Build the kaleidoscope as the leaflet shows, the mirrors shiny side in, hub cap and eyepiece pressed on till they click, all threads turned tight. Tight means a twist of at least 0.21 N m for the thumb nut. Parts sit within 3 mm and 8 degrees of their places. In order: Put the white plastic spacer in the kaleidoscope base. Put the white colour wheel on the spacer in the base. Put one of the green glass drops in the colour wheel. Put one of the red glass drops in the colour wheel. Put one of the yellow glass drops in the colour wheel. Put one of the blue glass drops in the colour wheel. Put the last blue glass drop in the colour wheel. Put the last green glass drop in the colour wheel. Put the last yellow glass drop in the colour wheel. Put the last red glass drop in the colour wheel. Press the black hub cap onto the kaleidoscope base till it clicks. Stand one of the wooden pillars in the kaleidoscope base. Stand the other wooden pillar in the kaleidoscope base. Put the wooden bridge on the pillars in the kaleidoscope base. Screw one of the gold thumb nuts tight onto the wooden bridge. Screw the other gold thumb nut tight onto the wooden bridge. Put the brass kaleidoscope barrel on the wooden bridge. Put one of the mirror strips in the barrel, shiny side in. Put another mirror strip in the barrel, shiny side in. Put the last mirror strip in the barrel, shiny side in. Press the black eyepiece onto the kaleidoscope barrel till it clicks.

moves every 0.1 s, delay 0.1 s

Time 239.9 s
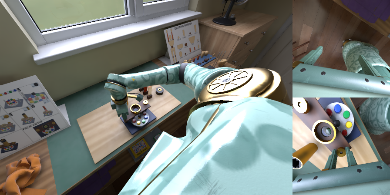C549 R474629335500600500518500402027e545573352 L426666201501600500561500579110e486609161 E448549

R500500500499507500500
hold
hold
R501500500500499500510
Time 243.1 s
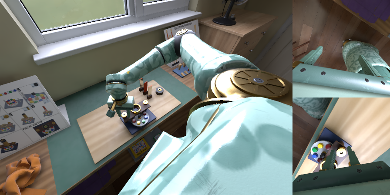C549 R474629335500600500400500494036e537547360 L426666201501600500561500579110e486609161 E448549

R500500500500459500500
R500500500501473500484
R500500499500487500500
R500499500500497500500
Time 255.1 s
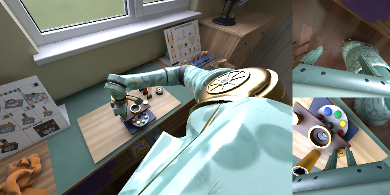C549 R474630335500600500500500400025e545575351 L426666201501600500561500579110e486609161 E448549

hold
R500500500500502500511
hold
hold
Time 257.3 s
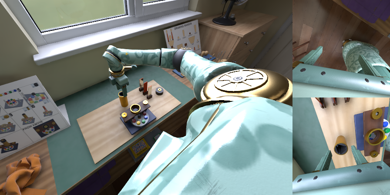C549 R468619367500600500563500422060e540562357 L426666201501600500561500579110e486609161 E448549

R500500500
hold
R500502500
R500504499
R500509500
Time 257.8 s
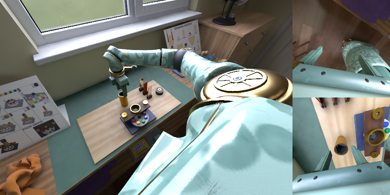C549 R468620367500600500563500422060e540562357 L426666201501600500561500579110e486609161 E448549

R500513500
R500514500
R500513500
R500510500
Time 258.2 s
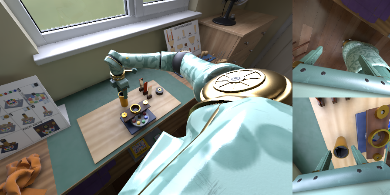C549 R468625367500600500563500422060e539564356 L426666201501600500561500579110e486609161 E448549

R500506500
R500503499
hold
hold
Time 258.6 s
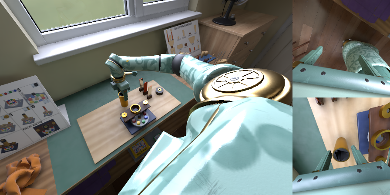C549 R468628367500600500563500422060e539566355 L426666201501600500561500579110e486609161 E448549

R500499500500500500477
hold
hold
R501500500
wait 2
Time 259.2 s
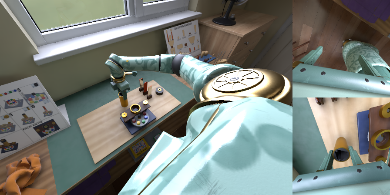C549 R468628367500600500563500422045e539566355 L426666201501600500561500579110e486609161 E448549

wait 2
R500497500
R500491499
R500479499
R500469499
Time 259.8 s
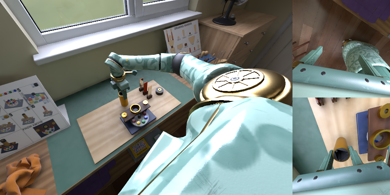C549 R468626367500600500562500422045e539565355 L426666201501600500561500579110e486609161 E448549

R502461497
R506460494
R514462485500501500500
R522468476500502500500
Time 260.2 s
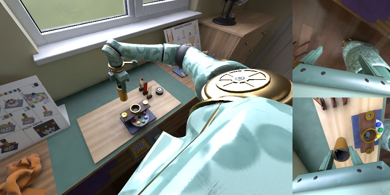C549 R470610365500600500562501422045e541558358 L426666201501600500561500579110e486609161 E448549

R528479468499503499500
R532490464499503499500
R530498466499503499500
R525503472499503499500
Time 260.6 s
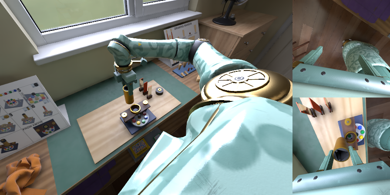C549 R482603352500600501559501419045e552554358 L426666201501600500561500579110e486609161 E448549

R515506482
R508508490
hold
R501501499
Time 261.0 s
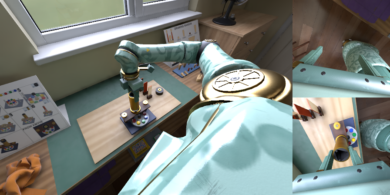C549 R487605345501600500557499418045e558554357 L426666201501600500561500579110e486609161 E448549

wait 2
R501500499
R501502499500500501500
R501503500
R501503500
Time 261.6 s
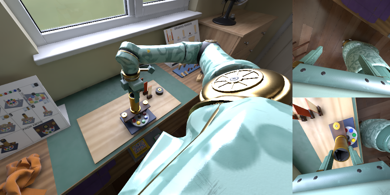C549 R488606345500600500557500418045e559555356 L426666201501600500561500579110e486609161 E448549

R500503500
R500504499
R500504499
R500504500
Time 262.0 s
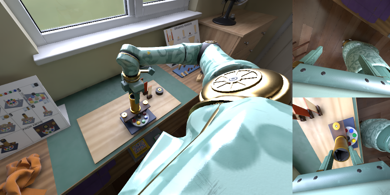C549 R488608345500600500557500418045e559555356 L426666201501600500561500579110e486609161 E448549

R500504500
R500504500
R500504500
R500504500
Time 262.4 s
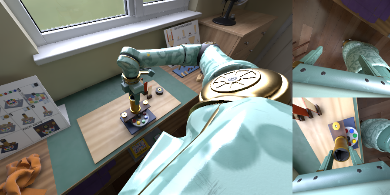C549 R488610345500600500557500418045e559556356 L426666201501600500561500579110e486609161 E448549

hold
R501501499
hold
R501500500500500500500
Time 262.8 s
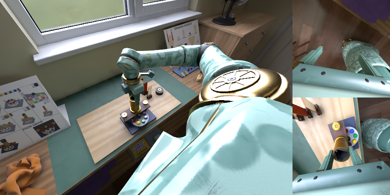C549 R488611345499600500557500418045e559556356 L426666201501600500561500579110e486609161 E448549

hold
R500499500
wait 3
R500500500500500500510
R500500500500500500508
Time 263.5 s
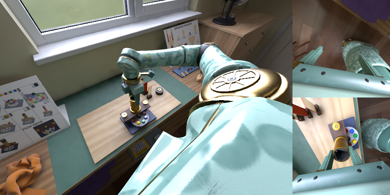C549 R488611345500600500557500418045e559556356 L426666201501600500561500579110e486609161 E448549

hold
hold
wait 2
R500496500
R500491500
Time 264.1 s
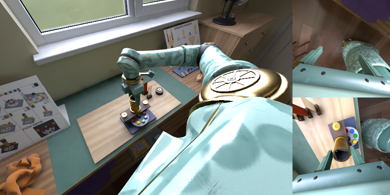C549 R488611345500600500557500418053e559557356 L426666201501600500561500579110e486609161 E448549

R500482500
R501475501500498500500
R503479505500492500500
R506486511500485500495
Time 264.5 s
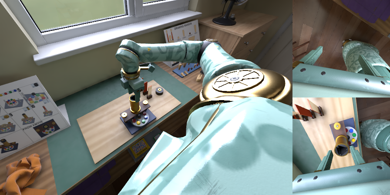C549 R488602346500600500561500421053e560553357 L426666201501600500561500579110e486609161 E448549

R510494519500478500500
R512498523500472500491
R513499525500468500500
R514499526501467500500
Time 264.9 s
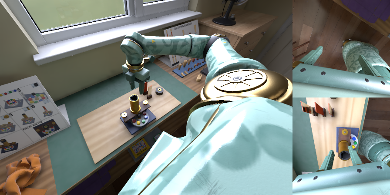C549 R493601355500600499587500451044e565548356 L426666201501600500561500579110e486609161 E448549

R514500526501468500500
R513501526501468500500
R513504525500468500500
R513510525500468500497
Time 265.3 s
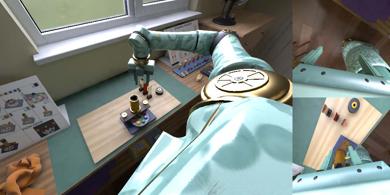C549 R498602367500600499600500496044e570545355 L426666201501600500561500579110e486609161 E448549

R514519525501468500500
R514527525501468500500
R513529525501469500500
R512526523501471500500
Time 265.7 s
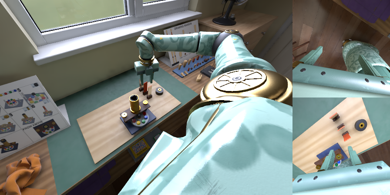C549 R503610376500600499593500537041e571546354 L426666201501600500561500579110e486609161 E448549

R508517516501479500500
R505510509501487500500
hold
hold
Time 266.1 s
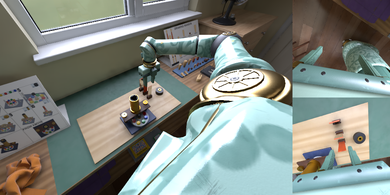C549 R507617382500600500580500560041e571547354 L426666201501600500561500579110e486609161 E448549

R500499500500500500500
hold
hold
R500502500
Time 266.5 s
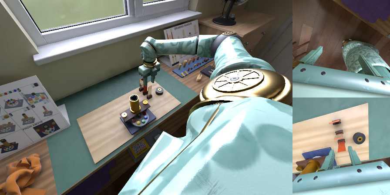C549 R507617382500600500579500561041e571547354 L426666201501600500561500579110e486609161 E448549

R500505500
R500509500
R500511500
R500509500
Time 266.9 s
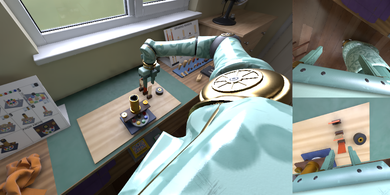C549 R507620382500600500579500561041e571548354 L426666201501600500561500579110e486609161 E448549

R500506500
hold
hold
R500499499500500500481
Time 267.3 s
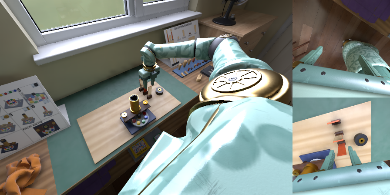C549 R506622382500600500580500561041e570549354 L426666201501600500561500579110e486609161 E448549

hold
hold
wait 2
R501500500500500500492
hold
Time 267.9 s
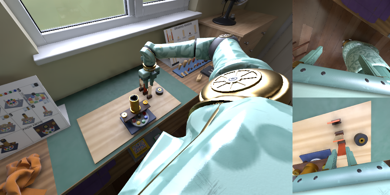C549 R506622382500600500580500561027e570549354 L426666201501600500561500579110e486609161 E448549

hold
hold
R500497500
R500492500
R500481500
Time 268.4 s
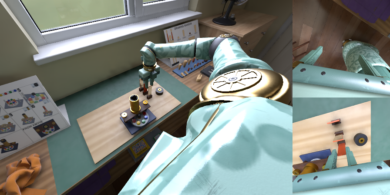C549 R507621382500600500580500561027e570548354 L426666201501600500561500579110e486609161 E448549

R500471499
R500464499
R500461499
R498460497
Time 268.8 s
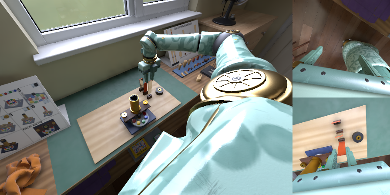C549 R507609382500600500580500561027e572546354 L426666201501600500561500579110e486609161 E448549

R494461491
R488461482
R482460472
R476460464
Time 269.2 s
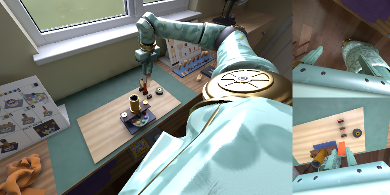C549 R503592377500600500580500560027e572542354 L426666201501600500561500579110e485609161 E448549

R473462460499500499500
R472470458
R473478458e471496509
R477488463
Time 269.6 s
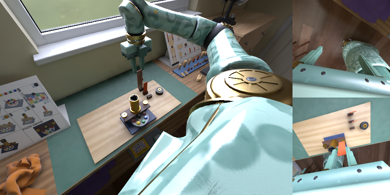C549 R492578360501600500580499560027e563541357 L426666201501600500561500579110e486609161 E448549

R481496471
R487503481498500500500
R493505491
R498504496
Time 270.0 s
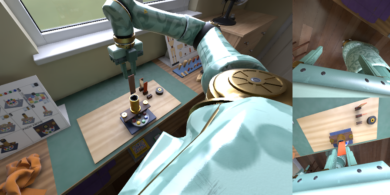C549 R485576350501600499580500560027e554541360 L426666201501600500561500579110e486609161 E448549

hold
hold
hold
R500501500
R500503501
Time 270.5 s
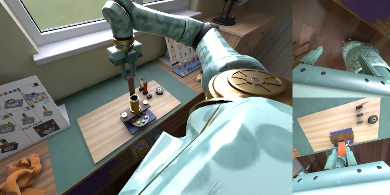C549 R485577349501600498580500560027e553542360 L426666201501600500561500579110e486609161 E448549

R499504501
R499504501
R500504500
R500505500
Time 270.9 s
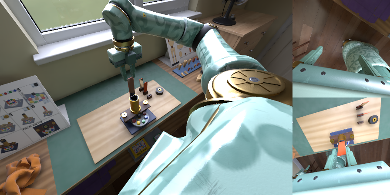C549 R484579349501600498580500560027e553543359 L426666201501600500561500579110e486609161 E448549

R500505500
R500505500
R500503500
hold
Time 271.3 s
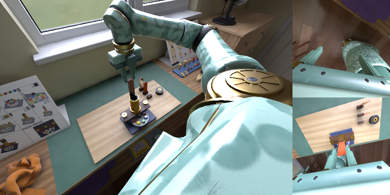C549 R484581350501600498580500560027e553544359 L426666201501600500561500579110e486609161 E448549

hold
R500503499
R500508499
R501515500
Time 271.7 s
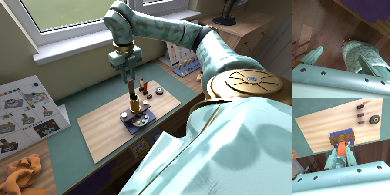C549 R484583349501600498580500560027e553544359 L426666201501600500561500579110e486609161 E448549

R500520500
R500524500
R500525500
R501526500
